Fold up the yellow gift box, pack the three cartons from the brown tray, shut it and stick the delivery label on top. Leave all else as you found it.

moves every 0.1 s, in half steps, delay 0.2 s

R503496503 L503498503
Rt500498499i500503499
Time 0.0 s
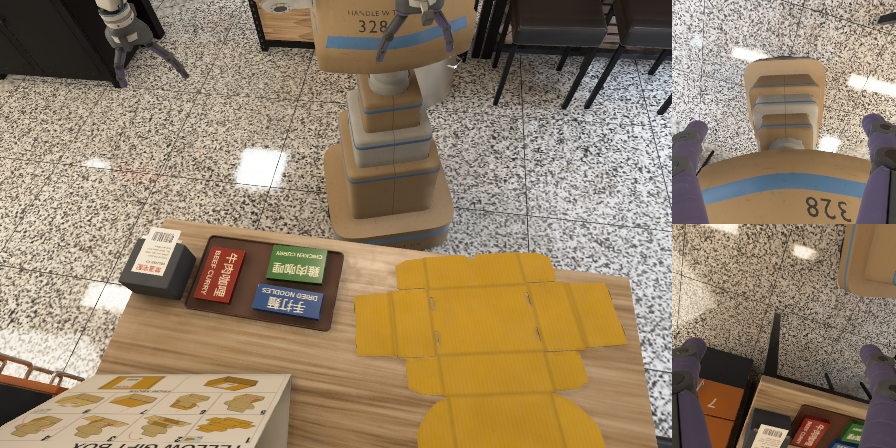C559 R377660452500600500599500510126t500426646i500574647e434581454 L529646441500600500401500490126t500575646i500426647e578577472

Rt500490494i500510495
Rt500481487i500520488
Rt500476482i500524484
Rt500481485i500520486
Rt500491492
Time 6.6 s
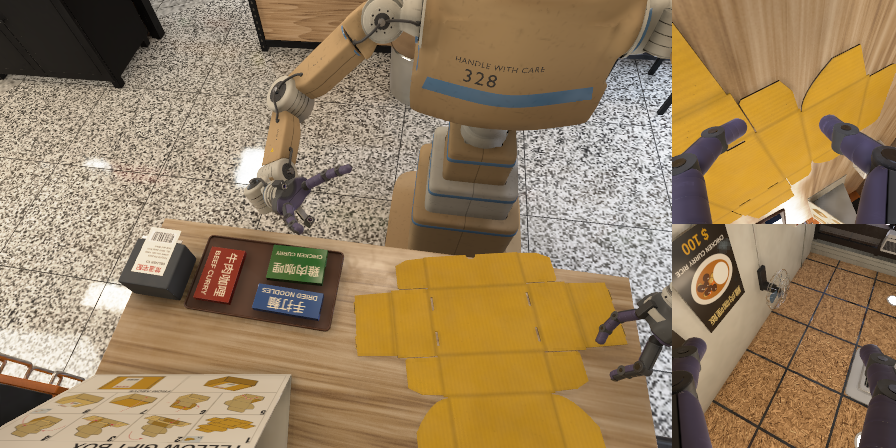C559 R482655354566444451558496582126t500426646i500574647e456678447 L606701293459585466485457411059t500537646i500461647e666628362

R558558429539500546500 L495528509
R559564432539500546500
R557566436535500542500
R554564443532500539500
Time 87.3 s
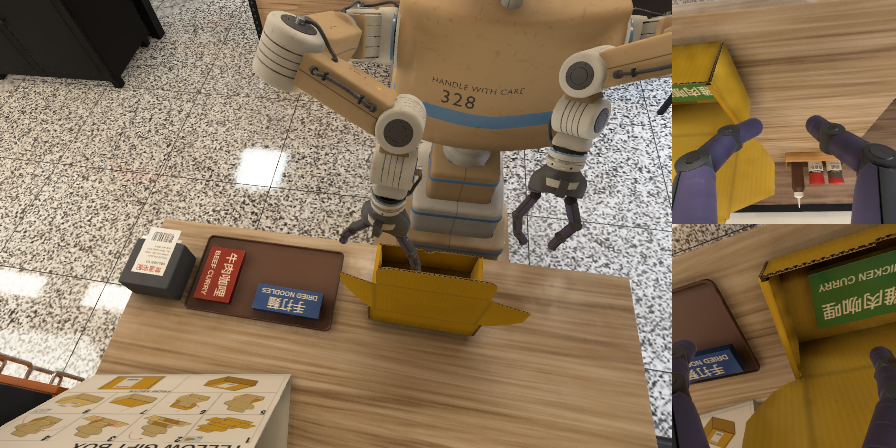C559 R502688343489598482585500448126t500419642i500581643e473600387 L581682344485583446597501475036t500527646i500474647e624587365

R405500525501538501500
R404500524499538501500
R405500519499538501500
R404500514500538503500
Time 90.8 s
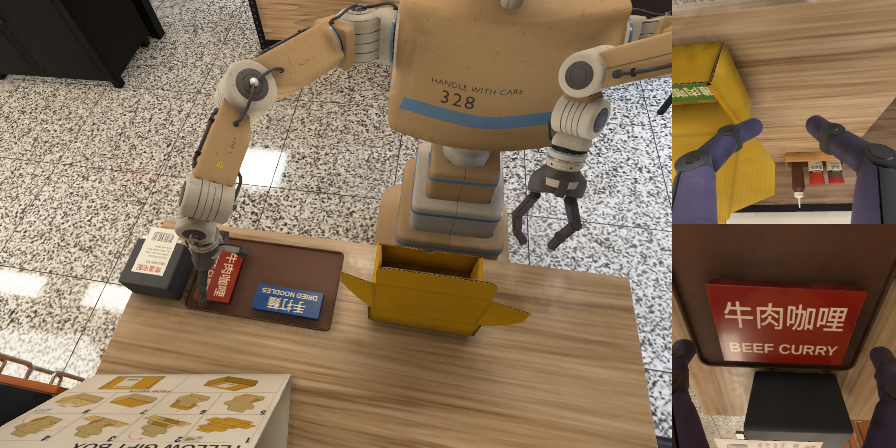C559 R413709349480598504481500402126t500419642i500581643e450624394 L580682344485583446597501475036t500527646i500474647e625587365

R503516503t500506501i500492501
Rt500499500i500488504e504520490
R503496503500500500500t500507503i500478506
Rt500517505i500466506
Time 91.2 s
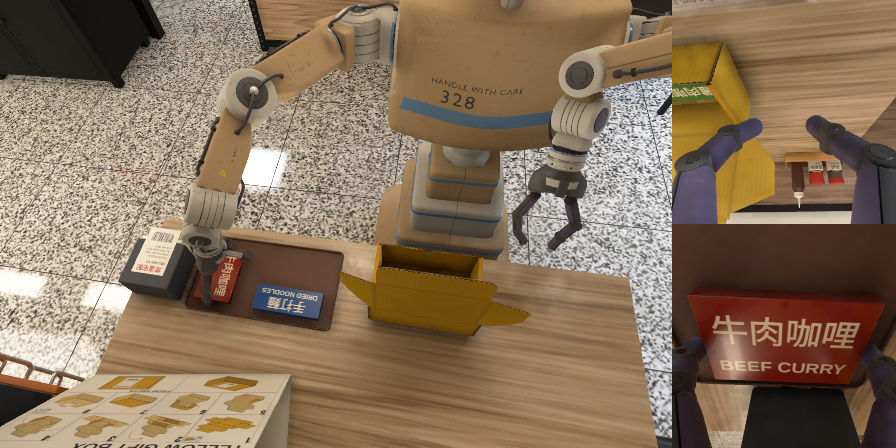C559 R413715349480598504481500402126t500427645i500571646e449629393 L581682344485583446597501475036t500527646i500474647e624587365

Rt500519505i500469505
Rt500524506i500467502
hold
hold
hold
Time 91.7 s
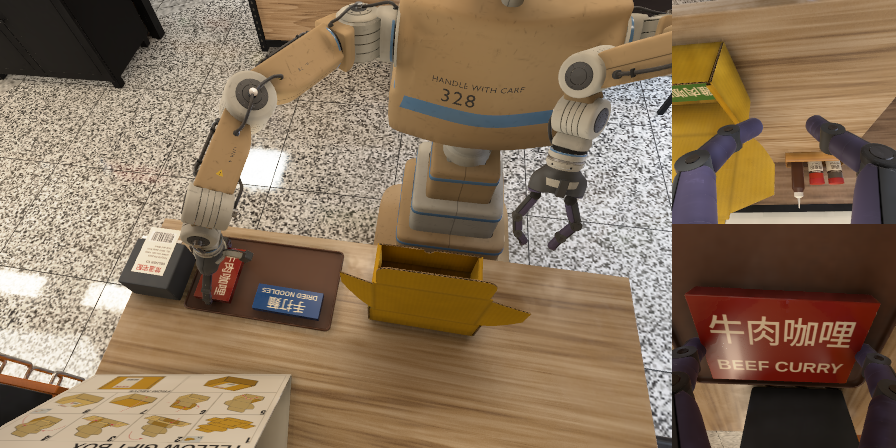C559 R413714349480598504481500402124t500427646i500568647e449629393 L581682344485583446597501475036t500527646i500474647e624587365

Rt500520505i500468503
R503492503t500519505i500471503
R504456504t500518505
R509418502499498501500t500518505i500473504
R527414503499490501500t500518505
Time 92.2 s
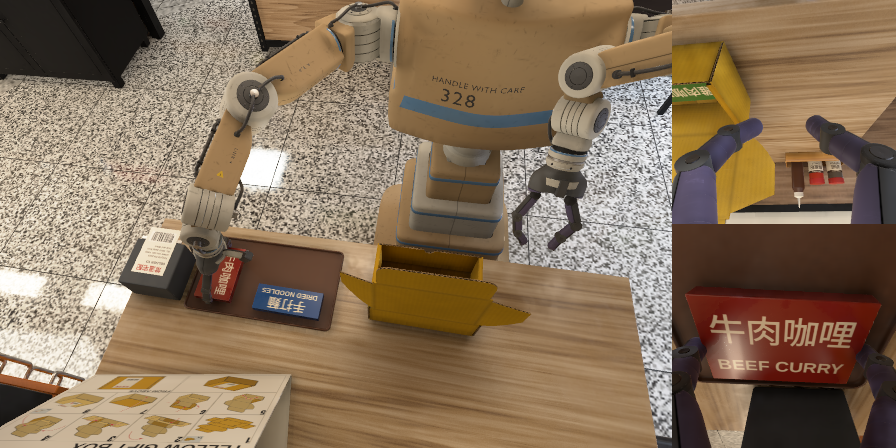C559 R413714349480598505481501402124t500427646i500568647e449629393 L581682344485583446597501475036t500527646i500474647e624587365

R546436506500480500500
R564460506501472499500t500520505i500474503e490464526
R576474509501466499500e490470526
R581480508500464500500e494472522
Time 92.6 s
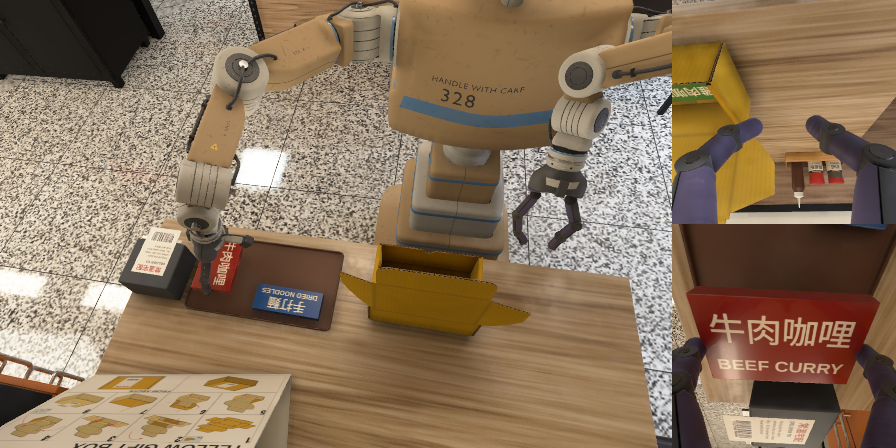C559 R419699350479598502491500400124t500427646i500568647e446617399 L581682344485583446597501475036t500527646i500474647e624587365

R581480505500464500500e502470513
R581482505501464499500e506476505
R580482507501464499500t500518505e506482503
R580482507501462499500t500517505i500474504e508484500
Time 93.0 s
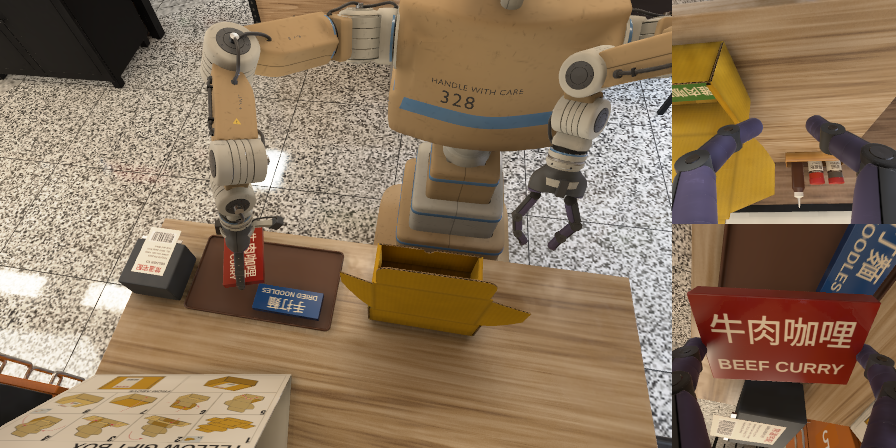C559 R433696350478598496514500401124t500427646i500568647e445612403 L581682344485583446597501475036t500527646i500474647e625587365

R578482506501464499500e512484495
R581482505501464499500t500518505e519472493
R582482504501462499500t500519505i500473504e522472490
R584482502501464499500e523478486
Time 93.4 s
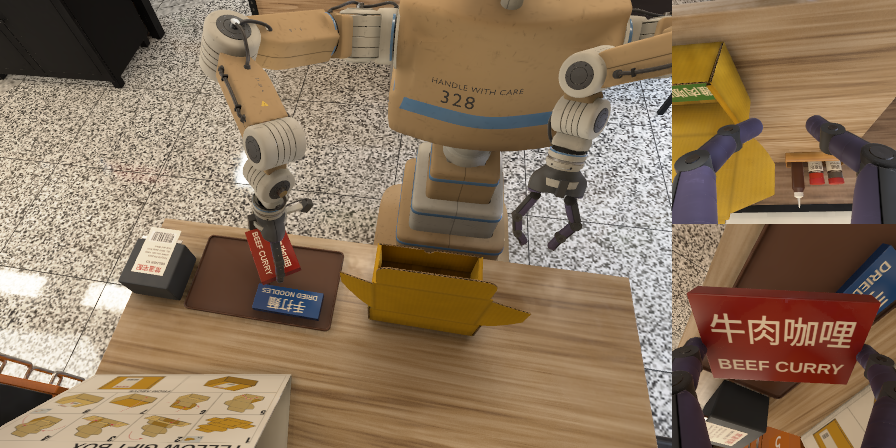C559 R452692351481598491543500410125t500427647i500568647e447606404 L581682344485583446597501475036t500527646i500474647e625587365

R585484498501464499500t500520505i500472504e529482480
R589486494501466499500e535484473
R596488486500466497500e542488465
R598492480500468500500e552488460
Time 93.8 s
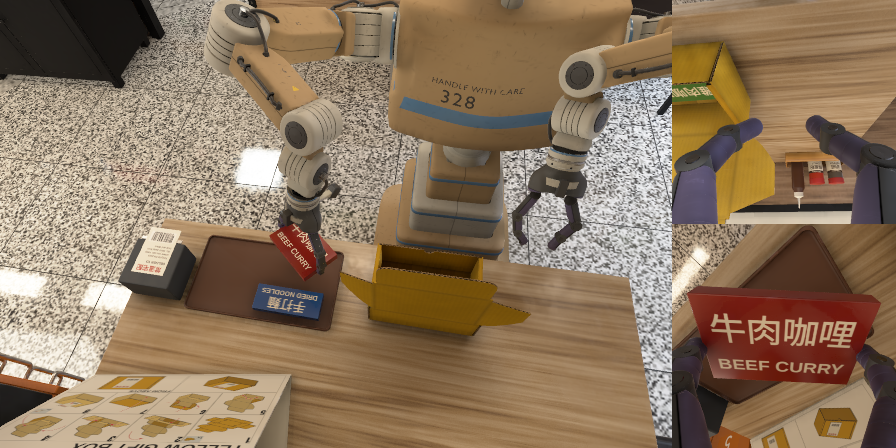C559 R467690351483598487563500423124t500427647i500568647e451603402 L581682344485583446597501475036t500527646i500474647e624587365

R601494475500468500500
R605492473500468500500
R603492472500468497500
R605494470500468497500
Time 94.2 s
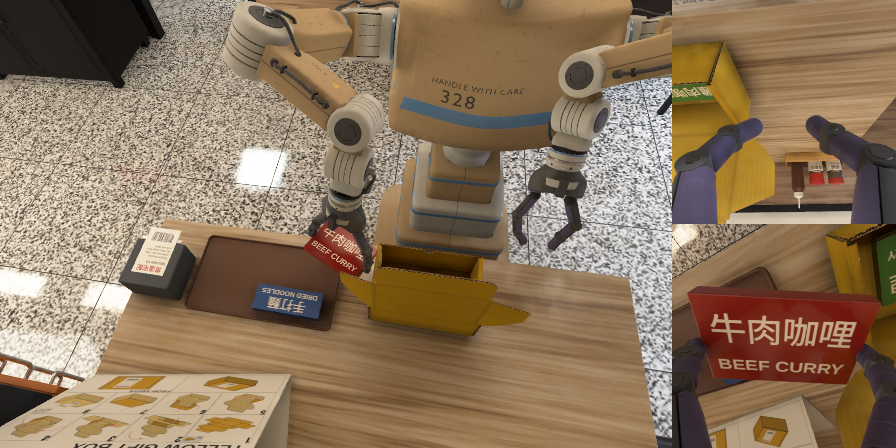C559 R488689347487598483580501440124t500427647i500568647e463600394 L581682344485583446597501475036t500527646i500474647e624587365

R603494472499468499500e576498466
R603494472500468500500e580498470
R602496473499470499500
R584510478499476499500
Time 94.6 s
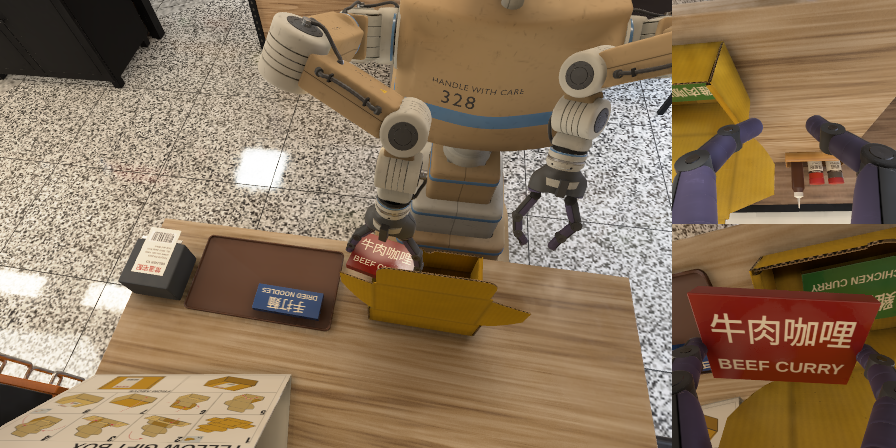C559 R513688339492598481593500464124t500427647i500568647e482599384 L581682344485583446597501475036t500527646i500474647e624587365

R559526483499482499500
R532546488499490499500
R508560494
R497568500
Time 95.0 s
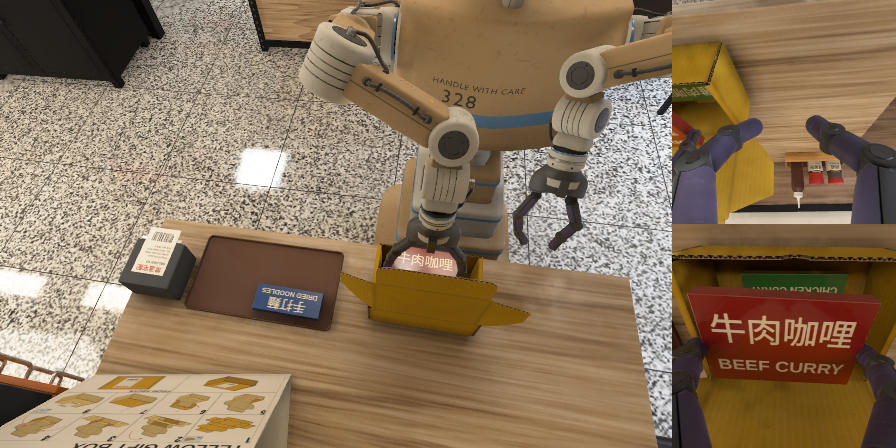C559 R528691335495598480598500479124t500427647i500568647e492602380 L581682344485583446597501475036t500527646i500474647e624587365

R497566503
R500552503
R500538503t500515504i500479504
R500520503t500505502i500493502
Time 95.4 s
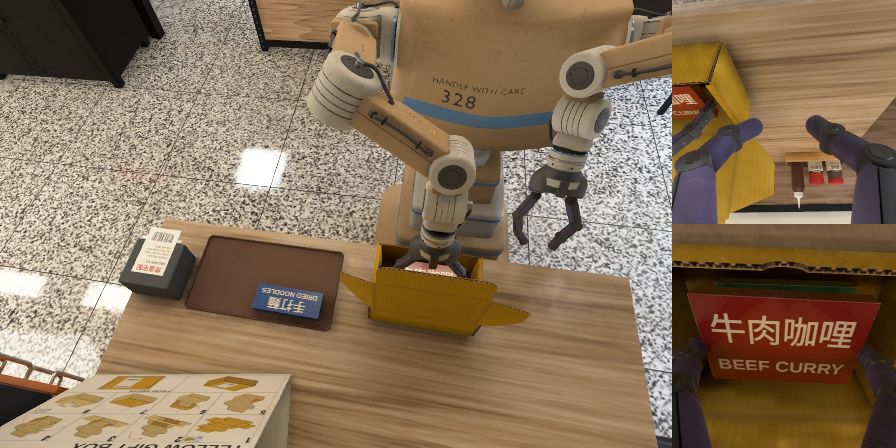C559 R529705334496598480598500480124t500427647i500568647e493612376 L581682344485583446597501475036t500527646i500474647e624587365

R500506503t500499500i500501500
R500502503500498500500t500497499i500503500
Rt500496498i500505500
Rt500495497i500508498
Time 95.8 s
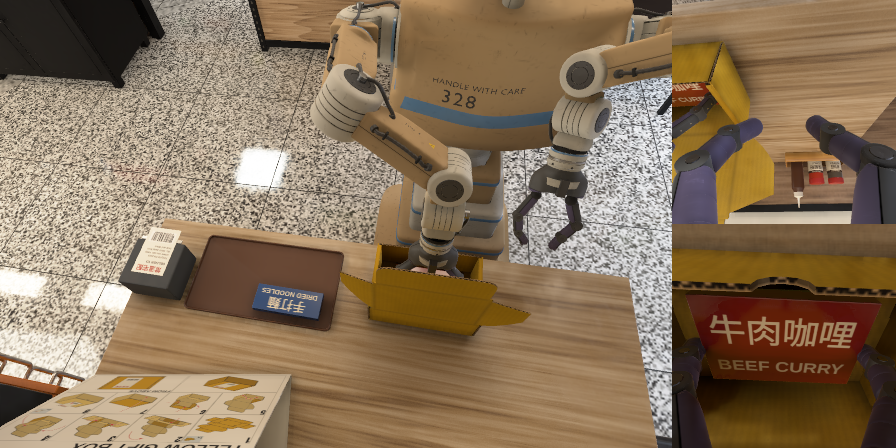C559 R529711334495598480598500480126t500425646i500570646e494616375 L581682344485583446597501475036t500527646i500474647e624587365

Ri500505499
R500496503t500501500
hold
R497496503t500502501
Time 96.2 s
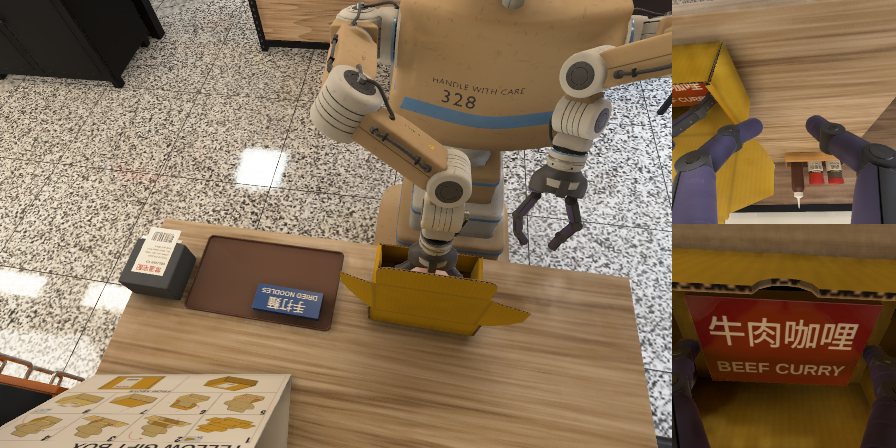C559 R529711334496598480598500481126t500420643i500577645e493616375 L581682344485583446597501475036t500527646i500474647e624587365

R496496502
hold
hold
hold
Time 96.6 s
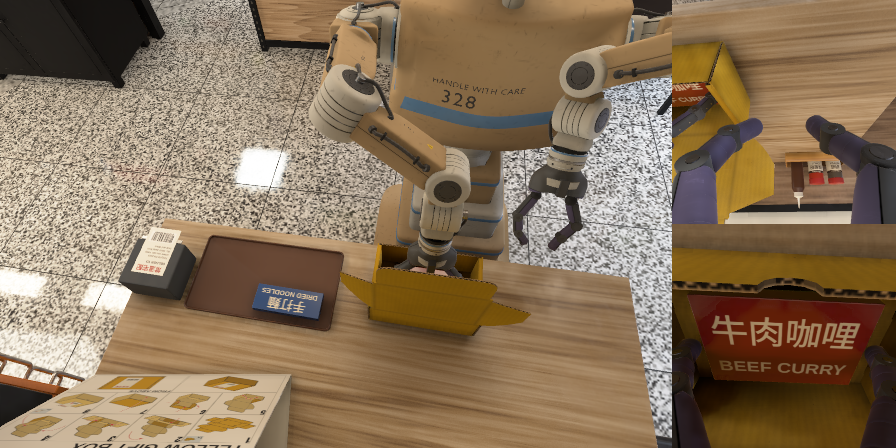C559 R529711334496598480598500481126t500422644i500577645e493616375 L581682344485583446597501475036t500527646i500474647e624587365

R502466504
R502434507
R500420508
R498420511t500502501i500497501
R487424518501494501500t500505502i500491503
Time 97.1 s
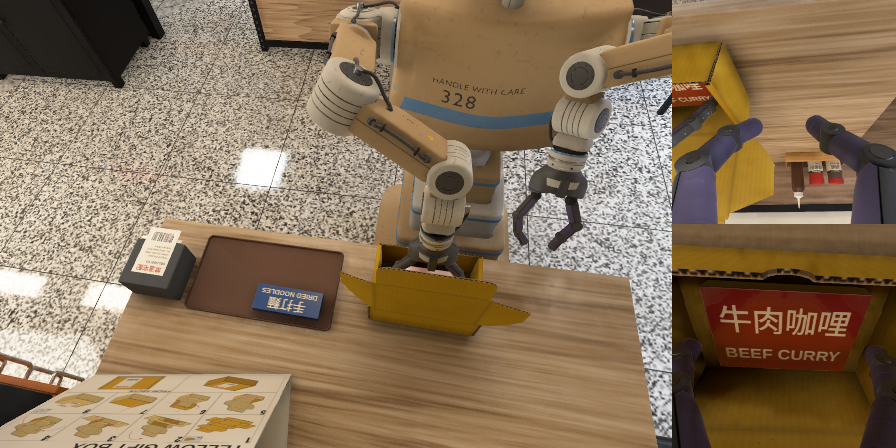C559 R529704334496598479598500481126t500422644i500577645e492611376 L581682344485583446597501475036t500527646i500474647e624587365

R470434521501488501500i500494501e469454529
R440460525503478503500t500507503i500490504e442466532
R417486527504468501500t500502500i500497499e421486531
R405500528504464501500t500502501i500497501e413498535
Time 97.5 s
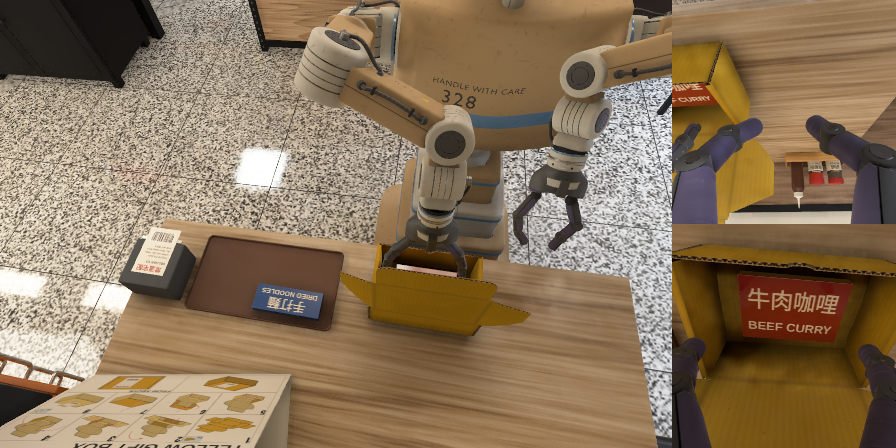C559 R524688338497598479599500487126t500427646i500570647e484600383 L581682344485583446597501475036t500527646i500474647e624587365

R404500527504464501500t500507502i500489502
R405500525504464504500t500503499i500499499
R404500527504464504500i500500498
R405500528504464504500t500500498i500502498
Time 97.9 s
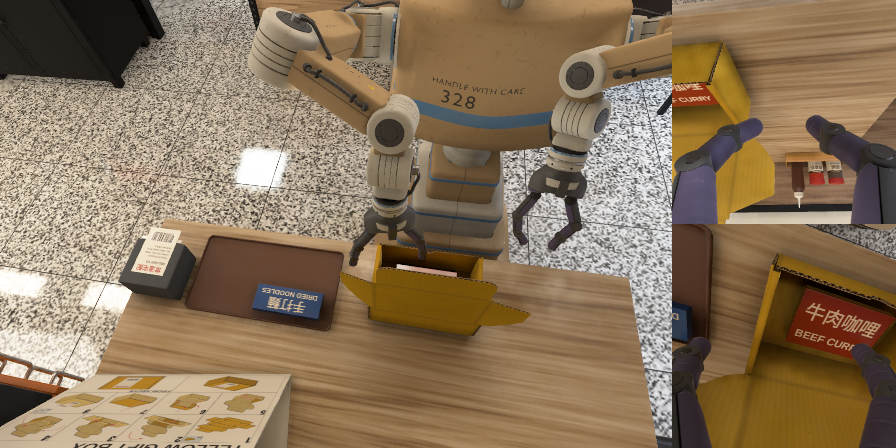C559 R504688343501598482599502513113t500433648i500563649e465599392 L581682344485583446597501475036t500527646i500474647e624587365

R408500525503464503500t500503499i500498499
R412500520503464503500t500505500i500496500
R416500516504464504500t500505500i500496500e457524534
R430500507504464504500t500504500i500496500e471524517
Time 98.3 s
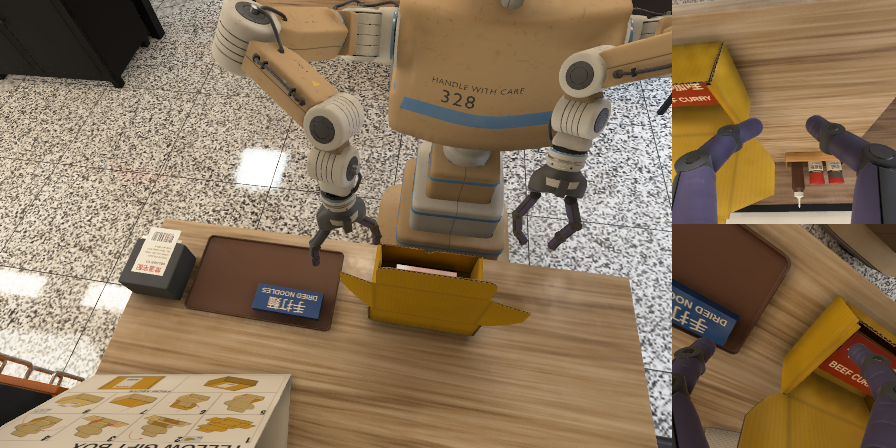C559 R484689348504599485592502539111t500435646i500562647e451602403 L581682344485583446597501475036t500527646i500474647e624587365

R442502496504464504500t500503500i500496500e488514505
R455502484502462504500t500502500i500496500
R466504475502462504500t500508500i500496500
R473502468502464504500t500503500i500496500
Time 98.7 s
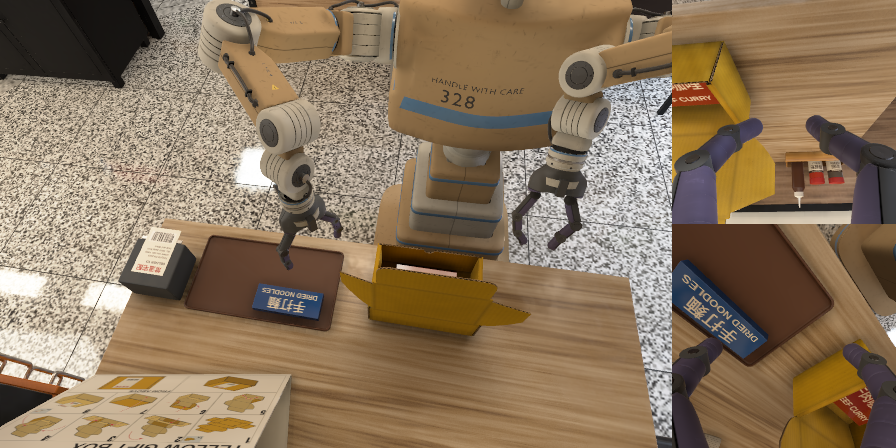C559 R469689348506599489578502562101t500440646i500558647e447605405 L581682344485583446597501475036t500527646i500474647e625587365

R477502466502464504500t500508500i500496500e526510462
R478504464503464505500t500501500i500496500e530514457
R478504464504464504500t500507500i500496500e536518454
R478504464503464503500t500506500i500496500
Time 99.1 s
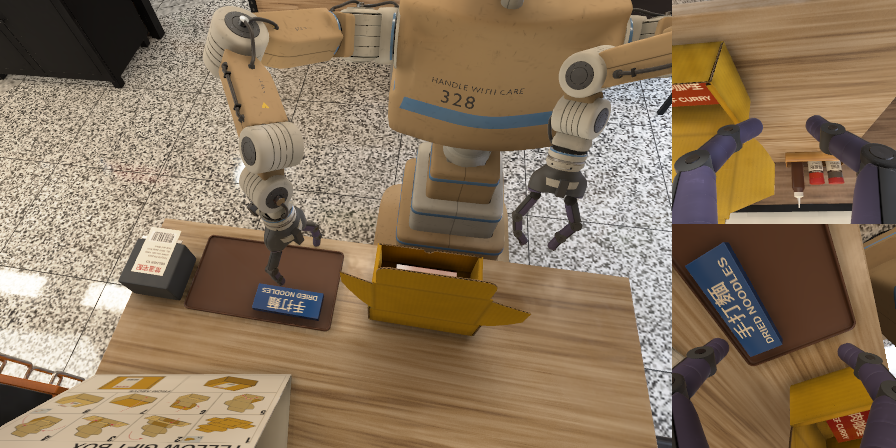C559 R463691342507600493558502581090t500447646i500553647e452607398 L581682344485583446597501475036t500527646i500474647e624587365

R477504466503464503500t500502500i500496500
R477504466502462504500t500501500i500496500e552524448
R480510466502464504500i500496500e552538448
R487532475500474503500t500502500e537546458
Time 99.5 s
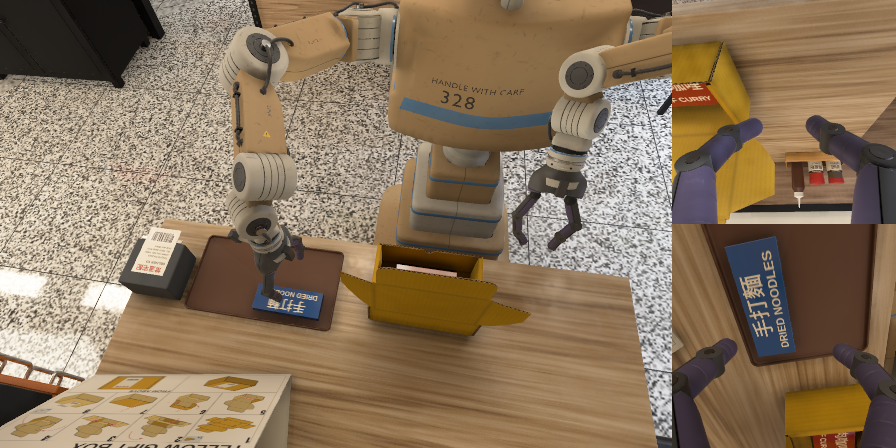C559 R458692335507600497538500593081t500452646i500549647e458609391 L581682344485583446597501475036t500527646i500474647e625587366

R495548488499486501500t500499500e516552474
R499534499t500505500i500490500
R500512503t500502500i500499500
Rt500506500i500492500
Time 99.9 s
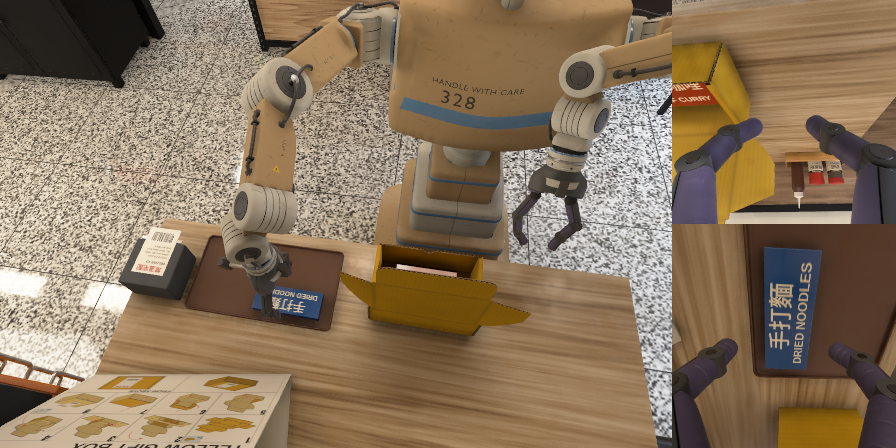C559 R454700329506600500519499598077t500452646i500546647e465619383 L581682344485583446597501475036t500527646i500474647e624587366

Rt500499500i500504500
Rt500499500
hold
R504496504
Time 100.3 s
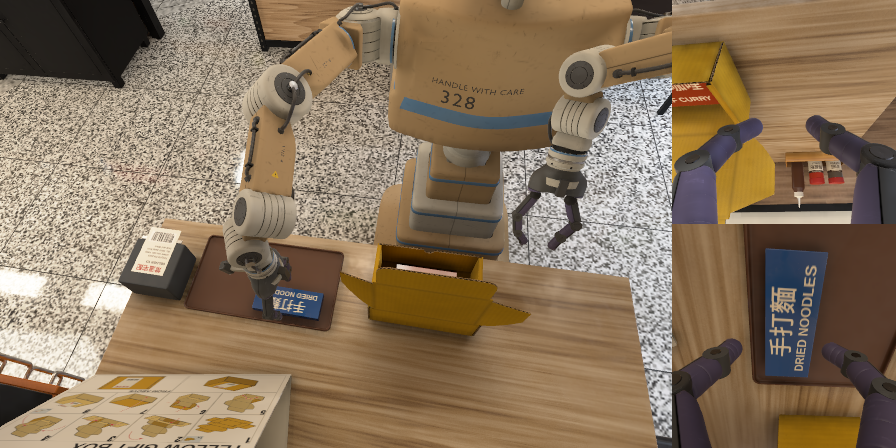C559 R454701329506600499519500598069t500456646i500541647e465619383 L581682344485583446597501475036t500527646i500474647e624587366

hold
hold
R504498504
hold
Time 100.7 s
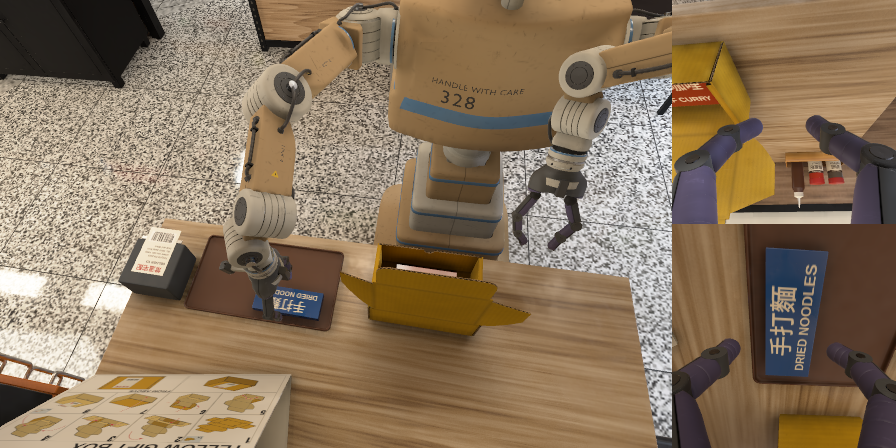C559 R454701329506600499519500598073t500455646i500545647e465619383 L581682344485583446597501475036t500527646i500474647e624587366

hold
R502518510
R502540515500502500500
R501546514
R502540510499502501500t500506500i500494500
R502536507t500512500i500488500
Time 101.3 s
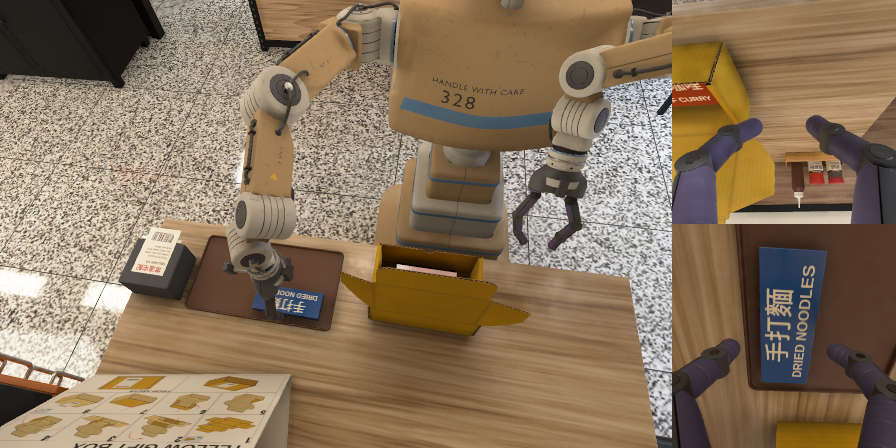C559 R455707330506600499520500598074t500455646i500545647e462622384 L581682344485583446597501475036t500527646i500474647e624587366

R503528505t500512500
R503514503500500500500t500503499i500495499
Rt500507498i500488497
Rt500515496i500477494
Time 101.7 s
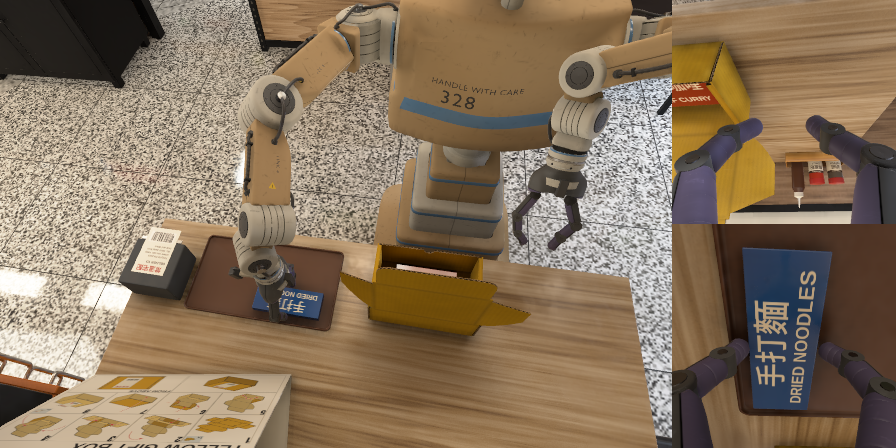C559 R454714331505600499520500598055t500464646i500536647e461626384 L581682344485583446597501475036t500527646i500474647e625587366

Rt500519495i500472492
R502496504i500473493
Rt500521495i500470492
Ri500471492
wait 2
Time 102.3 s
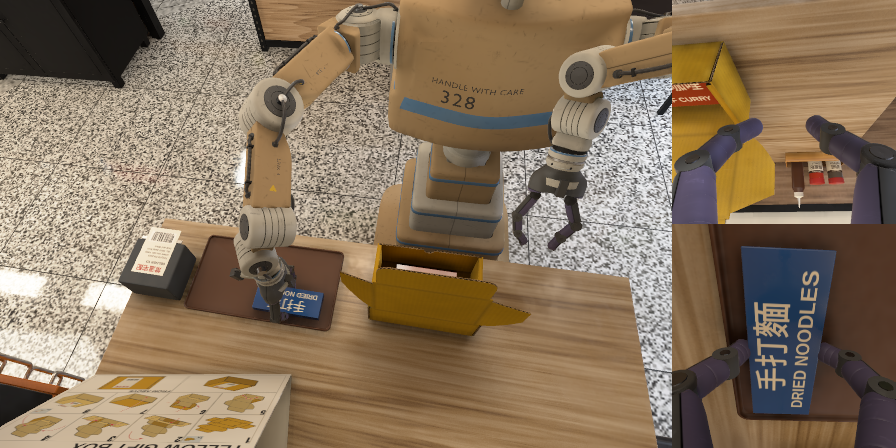C559 R454715331505600499520500598052t500466645i500534646e461626384 L581682344485583446597501475036t500527646i500474647e624587366

R504452504t500519496i500473493
R508410509t500518496
R521404530
R538424550i500474493
R552440565
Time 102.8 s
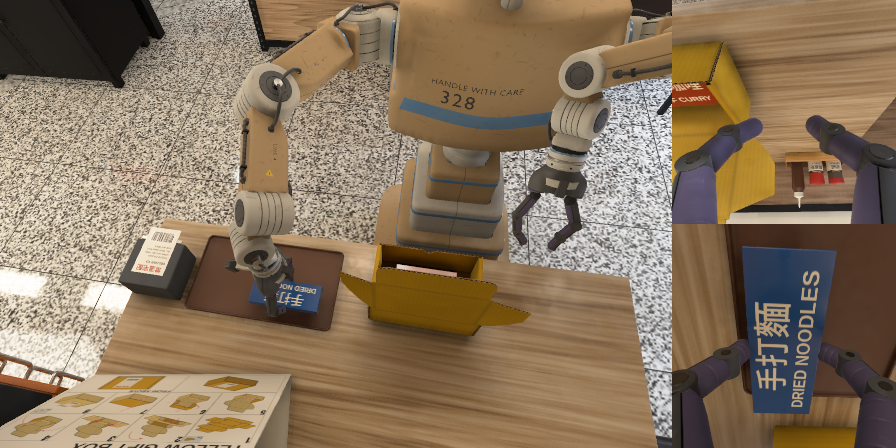C559 R455703332505600498520501598052t500466645i500534646e460620386 L581682344485583446597501475036t500527646i500474647e624587366

R563452570e467464546
R574464561e489462530
R585470543e510466509
R593480516e530478484
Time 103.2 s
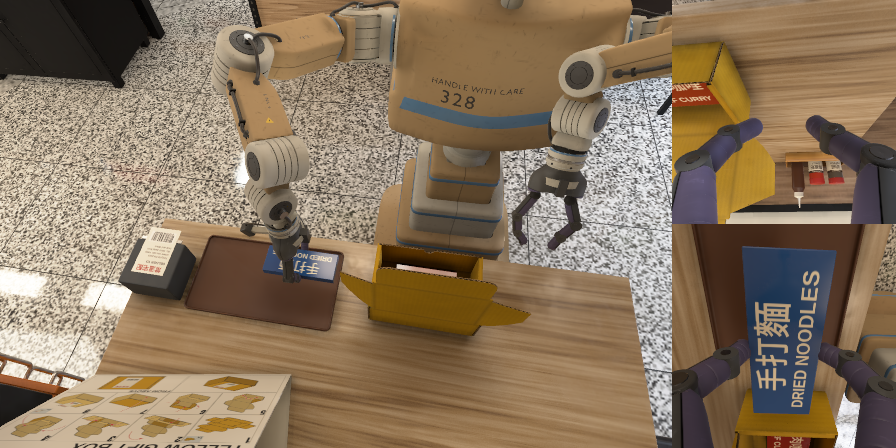C559 R466692345505600498520501598052t500466645i500534646e452610397 L580682344485583446597501475036t500527646i500474647e624587365

R600486496
R607492483
R609492477
R609494474
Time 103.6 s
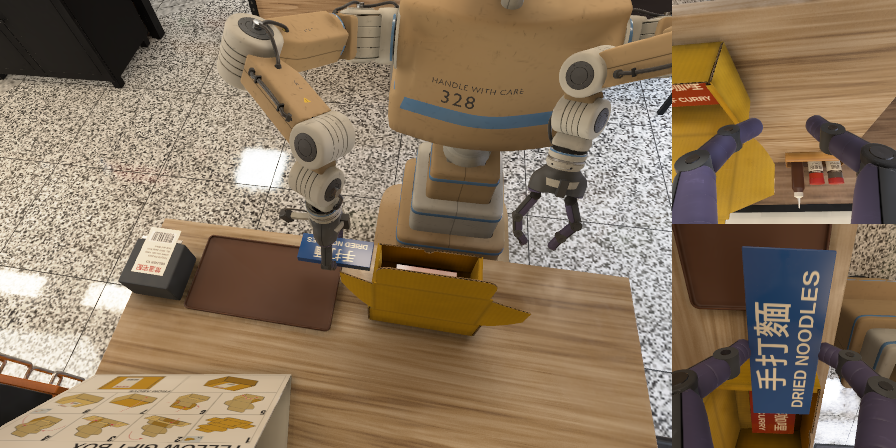C559 R489688346505600499520500598052t500466645i500534646e460605393 L581682344485583446597501475036t500527646i500474647e625587365

R610494473
R609494474
R608494473
R603498474
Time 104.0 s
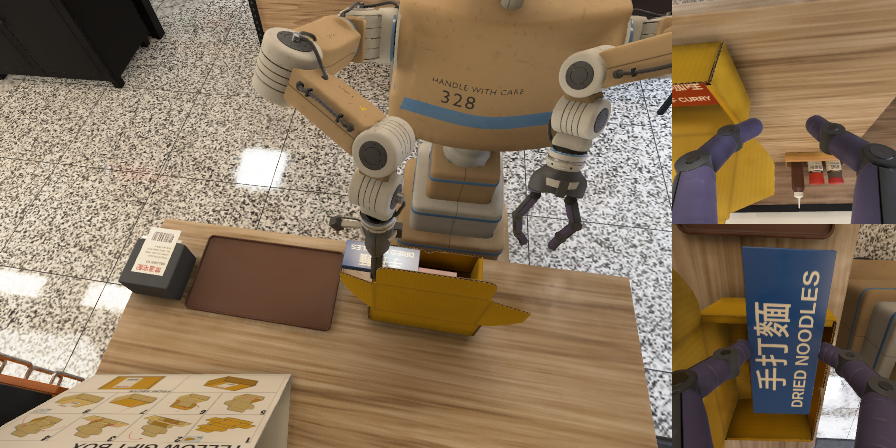C559 R509688341505600499520500598052t500466645i500534646e472605385 L581682344485583446597501475036t500527646i500474647e624587366

R594506476
R563526481
R532548488499498499500
R510564495
